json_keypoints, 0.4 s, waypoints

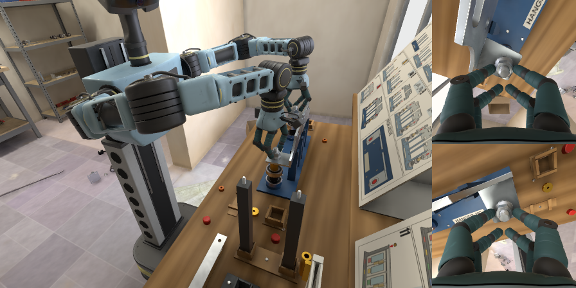R 481 0 143, 0 0 -100, -34 -94 0, 27, tips 19 -21 131, 19 21 131, -19 9 128, -19 -10 128. L 493 310 144, 0 1 -100, -92 -40 0, 26, tips 18 22 130, 19 -21 131, -19 -9 127, -19 10 128. Base. Camera 616 -557 543, -42 73 -55, 89 44 -10
{"right": {"points": [480.7, -0.5, 262.9, 488.6, 21.5, 142.9, 472.7, -22.4, 142.9], "thumb": [18.5, -21.4, 130.6], "index": [18.6, 21.5, 131.3], "middle": [-18.6, 9.2, 127.7], "ring": [-18.6, -9.8, 127.6]}, "left": {"points": [493.1, 309.4, 263.7, 471.8, 300.8, 143.6, 514.2, 319.4, 143.7], "thumb": [18.5, 21.6, 130.4], "index": [18.6, -20.8, 131.0], "middle": [-18.6, -8.8, 127.2], "ring": [-18.6, 10.0, 127.6]}, "base": [0.0, 0.0, 0.000]}

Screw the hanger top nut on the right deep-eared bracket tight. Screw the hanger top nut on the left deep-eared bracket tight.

{"right": {"points": [484.5, -19.6, 262.6, 468.2, -2.6, 142.6, 500.6, -37.1, 142.6], "thumb": [18.5, -20.4, 130.6], "index": [18.6, 22.4, 130.4], "middle": [-18.6, 18.6, 130.0], "ring": [-18.6, -19.0, 129.8]}, "left": {"points": [483.1, 294.1, 263.8, 480.8, 270.4, 143.8, 483.6, 318.0, 143.8], "thumb": [18.4, 21.5, 130.5], "index": [18.6, -21.9, 130.9], "middle": [-18.6, -18.5, 129.4], "ring": [-18.6, 19.1, 129.9]}, "base": [-0.1, -0.1, 0.000]}
